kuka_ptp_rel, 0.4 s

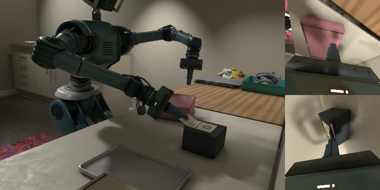R joints 78 69 -103 109 1 -34 9, 583 -321 892, 91 8 -41, -42 9 -90, 0. L joints 105 33 -108 88 114 -65 -38, 517 96 939, 3 -31 -95, 100 6 1, 0. Torso joints 345. Base. Camera 721 -1096 1157, -35 91 -24, 93 37 5

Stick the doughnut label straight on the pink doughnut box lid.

R: PTP_REL {A1 5.44, A2 0.74, A3 -0.41, A4 0.78, A5 8.84, A6 -0.01, A7 -6.92}
R: GRIP(0.0)
L: PTP_REL {A1 0.02, A2 0.03, A3 0.00, A4 0.06, A5 -0.01, A6 0.01, A7 0.03}
L: GRIP(3.9)
